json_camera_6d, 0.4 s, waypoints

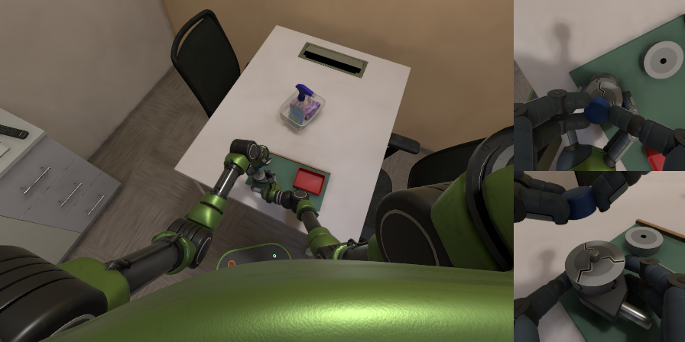R 14 29 1037, -42 -56 71, 88 -43 19, 48, tips 0 -33 145, 12 32 147, -12 32 147. L 0 -7 985, -6 44 89, 81 -51 30, 14, tips 0 15 128, 12 -16 131, -12 -15 130. Base. Camera 1743, 0 -41 -91
{"right": {"position": [0.014, 0.029, 1.037], "rotation": [-0.201, -0.709, -0.676, 0.883, -0.429, 0.188], "gripper": 0.048, "thumb": [0.000, -0.033, 0.145], "index": [0.012, 0.032, 0.147], "middle": [-0.012, 0.032, 0.147]}, "left": {"position": [0.000, -0.007, 0.985], "rotation": [-0.590, -0.739, 0.326, 0.805, -0.508, 0.305], "gripper": 0.014, "thumb": [0.000, 0.015, 0.128], "index": [0.012, -0.016, 0.131], "middle": [-0.012, -0.015, 0.130]}, "base": [0.000, 0.000, 0.000]}

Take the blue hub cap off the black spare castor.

{"right": {"position": [0.014, 0.029, 1.037], "rotation": [-0.201, -0.708, -0.677, 0.883, -0.430, 0.187], "gripper": 0.068, "thumb": [0.000, -0.044, 0.145], "index": [0.012, 0.041, 0.147], "middle": [-0.012, 0.041, 0.147]}, "left": {"position": [-0.090, -0.045, 0.989], "rotation": [-0.592, -0.738, 0.323, 0.803, -0.511, 0.305], "gripper": 0.000, "thumb": [0.000, 0.010, 0.126], "index": [0.012, -0.007, 0.126], "middle": [-0.012, -0.009, 0.127]}, "base": [0.000, 0.000, 0.000]}
